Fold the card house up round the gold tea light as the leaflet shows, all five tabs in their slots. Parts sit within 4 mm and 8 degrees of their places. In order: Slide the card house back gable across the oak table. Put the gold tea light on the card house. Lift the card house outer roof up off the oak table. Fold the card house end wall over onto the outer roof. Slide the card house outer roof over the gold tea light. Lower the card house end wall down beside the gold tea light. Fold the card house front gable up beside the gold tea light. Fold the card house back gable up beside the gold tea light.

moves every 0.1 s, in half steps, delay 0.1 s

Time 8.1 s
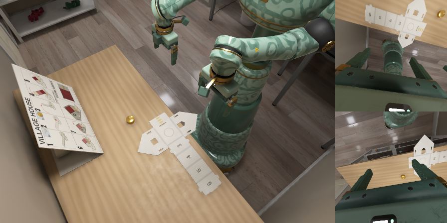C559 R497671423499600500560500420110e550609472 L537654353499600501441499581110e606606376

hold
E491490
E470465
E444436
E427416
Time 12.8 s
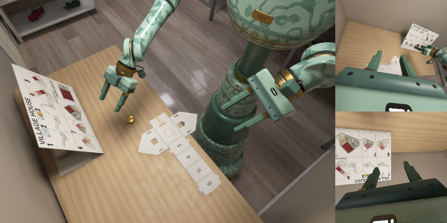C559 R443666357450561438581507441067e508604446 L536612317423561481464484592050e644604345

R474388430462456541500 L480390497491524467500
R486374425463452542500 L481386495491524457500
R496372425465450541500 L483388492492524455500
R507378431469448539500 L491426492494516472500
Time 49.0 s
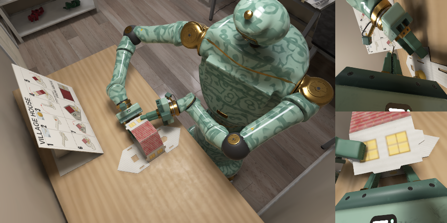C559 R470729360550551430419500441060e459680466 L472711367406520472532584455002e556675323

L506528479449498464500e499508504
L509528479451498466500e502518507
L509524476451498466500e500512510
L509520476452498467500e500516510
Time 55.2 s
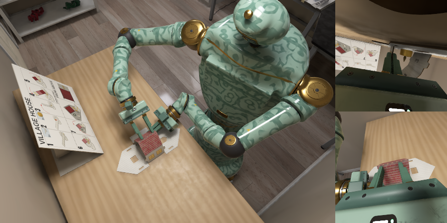C559 R480705347547558434419500442040e455676455 L478725357425537446559500419002e557686328

hold
hold
hold
R508524493
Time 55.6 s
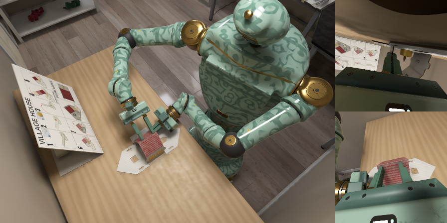C559 R480706346547558434419500442040e455676455 L478725357425537446558500419003e558686328

hold
hold
hold
hold
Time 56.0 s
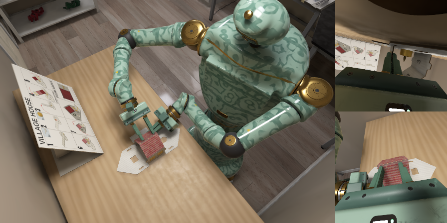C559 R480706346547558434419500442040e455676455 L478725357425537446558500419003e557686328

R503510500 L499502502500500500513
R499498502504502501500 L503502500504500495500
R484480500507508501500 L530500517523498475500
R468464498511516499500 L562500535548492456500
R459470487521528496500 L568504534569484455500e521520481
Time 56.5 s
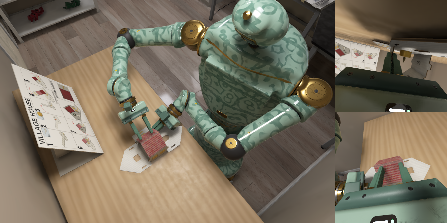C559 R477702346543562434415503447040e454674454 L484724360433557452561505421003e560688325

R454484474529540495500 L560506525581472463500e526520477
R451494466535548495500 L550500514585464471500
R449498464538552494510 L545498511586460476534
R450504463538554494500 L544494512587458478500
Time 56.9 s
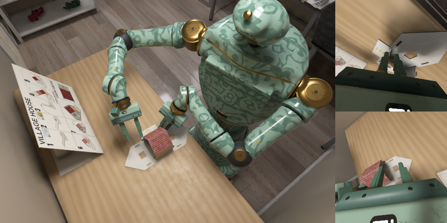C559 R466700339524576440403517481050e452670443 L496724364458590487580531449045e566692319

R452512461539556496500 L541492513590454477500
R459532462541556494500 L538490513584452478500
R466548462539554493500 L534490509572448481500
R469556465537552496500 L526494506553434481500e542532490
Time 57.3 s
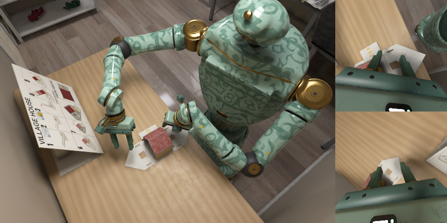C559 R456706331507591459406520528050e452666425 L504722367468590531594533502050e578700313

R472558467537550496500 L521498506535420479500e523518493
R475558470535548495500 L516504503517414475500e502496494
R475560470535548495500 L513506500508412473500e484478495
R477556468532544495500 L513506500504414473500e473468496
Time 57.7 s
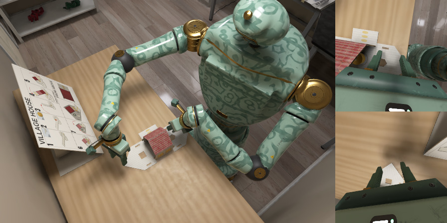C559 R450718323500599483425511565050e458666405 L507723367465590525576512564050e579700312

R480554471531542497500 L514506501504414473500e466462498
R488540480522532498500 L516506503504412473500e463454501
R496518492510514500500 L519506502504412473500e462448503
L519506505504408470500e459442503
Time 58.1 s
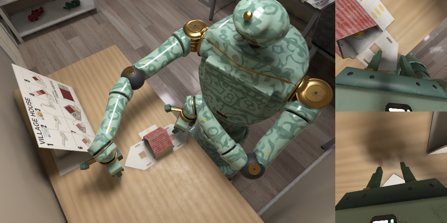C559 R447726319500600500442501581050e468666388 L511724367475597507521499598050e571690312

L519508505505404468500e459440506
R500502500500500500500 L519506505505406471500e465442508
L521504506504412473500e472448509
L516502505503438480500
